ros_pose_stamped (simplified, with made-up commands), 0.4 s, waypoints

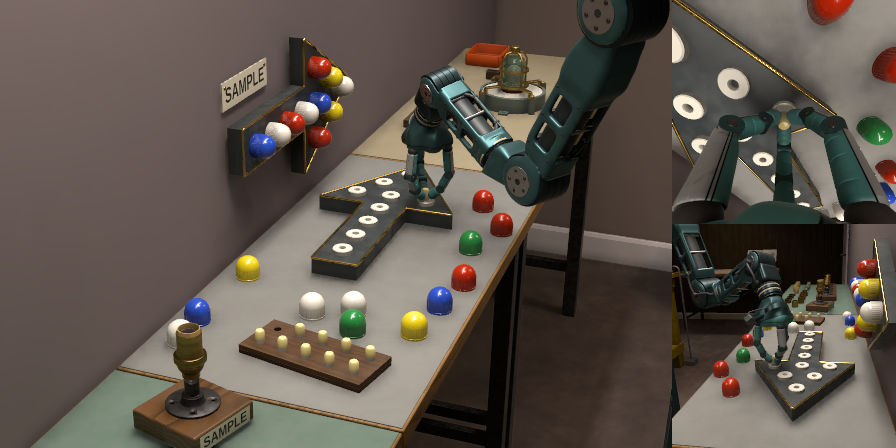R 436 -287 61, 0 0 -100, -53 85 0, 8, tips 0 -13 152, 11 6 152, -11 6 152. Base. Camera -32 1691 887, 29 -87 -41, -95 -31 0
pose: {position: {x: 0.4361, y: -0.2866, z: 0.0612}, orientation: {x: 0.276, y: -0.961, z: 0.001, w: 0.000}}
gripper: {position: 0.0084}
thumb: {thumb_x: 0.0000, thumb_y: -0.0127, thumb_z: 0.1516}
index: {index_x: 0.0110, index_y: 0.0063, index_z: 0.1519}
middle: {middle_x: -0.0106, middle_y: 0.0061, middle_z: 0.1518}
base: {forward: 0.0000, left: 0.0000, turn_left: 0.000}

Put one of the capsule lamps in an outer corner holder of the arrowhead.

pose: {position: {x: 0.4336, y: -0.2843, z: 0.0414}, orientation: {x: 0.276, y: -0.961, z: 0.001, w: 0.000}}
gripper: {position: 0.0259}
thumb: {thumb_x: 0.0000, thumb_y: 0.0153, thumb_z: 0.1326}
index: {index_x: -0.0231, index_y: -0.0137, index_z: 0.1217}
middle: {middle_x: 0.0235, middle_y: -0.0130, middle_z: 0.1216}
